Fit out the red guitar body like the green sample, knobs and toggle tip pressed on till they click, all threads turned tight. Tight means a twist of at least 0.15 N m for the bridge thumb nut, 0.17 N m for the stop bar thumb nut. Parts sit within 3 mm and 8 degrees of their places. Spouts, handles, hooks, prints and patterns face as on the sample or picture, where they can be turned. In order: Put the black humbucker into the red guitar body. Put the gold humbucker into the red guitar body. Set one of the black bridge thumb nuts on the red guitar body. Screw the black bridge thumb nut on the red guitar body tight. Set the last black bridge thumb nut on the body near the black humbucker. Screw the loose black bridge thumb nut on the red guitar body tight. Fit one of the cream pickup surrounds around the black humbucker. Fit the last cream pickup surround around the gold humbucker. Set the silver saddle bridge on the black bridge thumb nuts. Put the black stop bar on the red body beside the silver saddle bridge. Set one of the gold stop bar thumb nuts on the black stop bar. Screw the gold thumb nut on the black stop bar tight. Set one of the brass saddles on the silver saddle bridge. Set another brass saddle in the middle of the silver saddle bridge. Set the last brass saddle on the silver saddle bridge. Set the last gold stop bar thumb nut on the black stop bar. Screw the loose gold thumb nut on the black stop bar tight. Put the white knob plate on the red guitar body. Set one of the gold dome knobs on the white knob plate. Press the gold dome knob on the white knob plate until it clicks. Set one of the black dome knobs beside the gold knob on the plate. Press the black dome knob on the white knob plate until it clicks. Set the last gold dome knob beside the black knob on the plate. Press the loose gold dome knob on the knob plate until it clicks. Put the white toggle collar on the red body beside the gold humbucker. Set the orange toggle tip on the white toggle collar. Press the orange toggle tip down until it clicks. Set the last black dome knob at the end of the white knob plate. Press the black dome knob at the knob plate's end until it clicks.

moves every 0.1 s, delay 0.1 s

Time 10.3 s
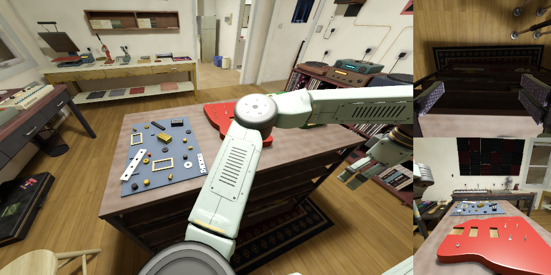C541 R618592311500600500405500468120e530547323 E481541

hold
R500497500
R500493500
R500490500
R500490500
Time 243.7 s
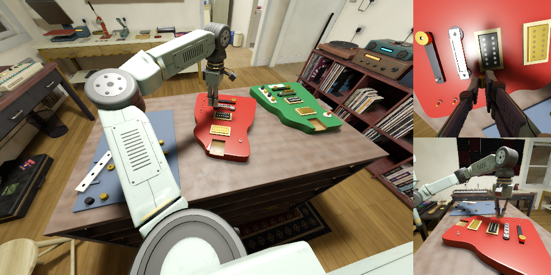C548 R512590388500600499469499405011e452543319 E486548

R543500515501489499500
R530500511501493499500
R516500506501496500500
R506500502
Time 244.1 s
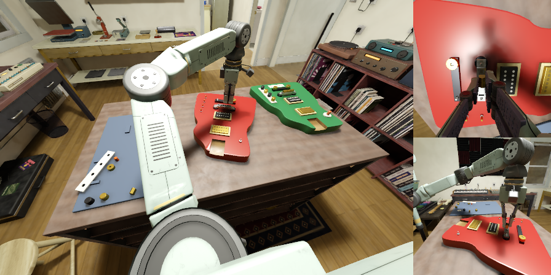C548 R528590393500600500481500402011e467543327 E486548

hold
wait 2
R500502499499501500500
R500505499
R500507499500501500500
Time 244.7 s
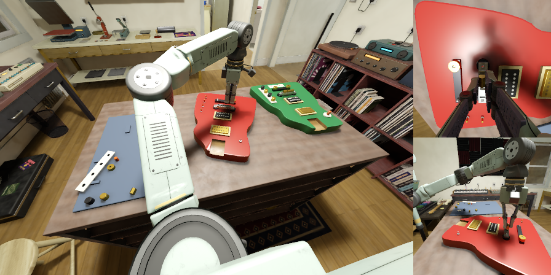C548 R529590394500600500482500402011e469543327 E486548

R500506499
R500505500
hold
R500501500
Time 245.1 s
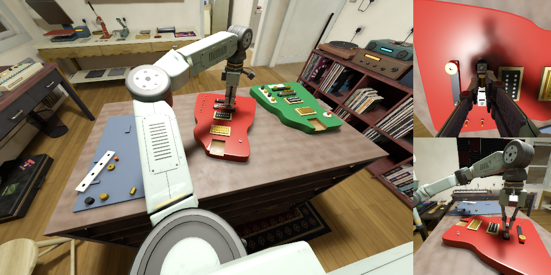C548 R529592393500600500481500402011e468544327 E486548

hold
hold
R499500500499500499500
R499501500499501499500
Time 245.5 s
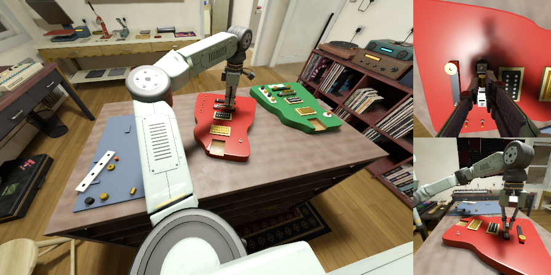C548 R529593393500600500481500402011e468544327 E486548

R499503500
R500505500
R500506500
R500505500
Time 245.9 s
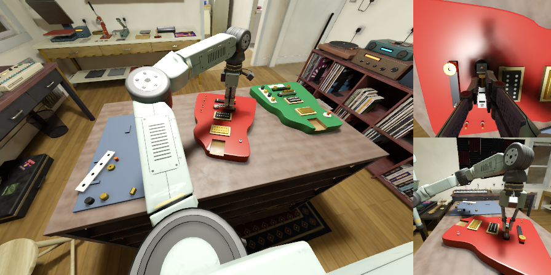C548 R528594393501600499480499402011e467545328 E486548

R500503500
hold
hold
R500501500500500500510
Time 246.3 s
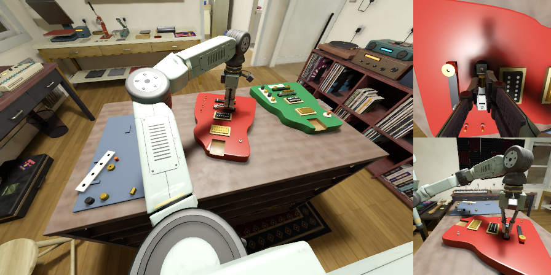C548 R528595393501600499480499402011e467546328 E486548

R500501500500500500508
hold
hold
R500497500
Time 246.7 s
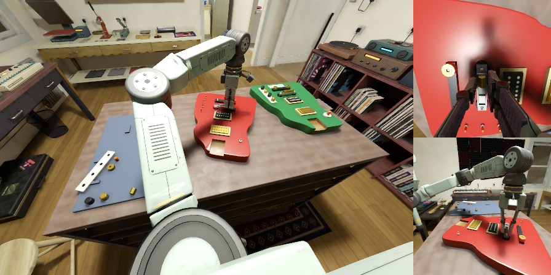C548 R528595393501600499480499402019e467546328 E486548

R500493500
R500488499501500501500
R499486499
R494489493500496500500
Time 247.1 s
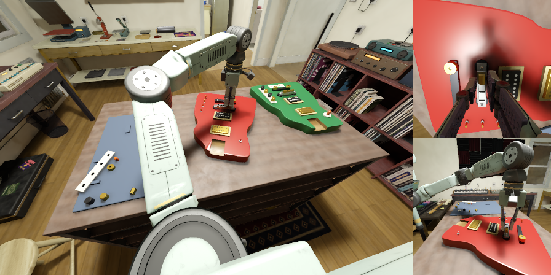C548 R528592393500600500480500402019e468544327 E486548

R485495483500492500500
R475499472500487500500
R468500463499483500500e455500476
R464500459499481499500e452503472
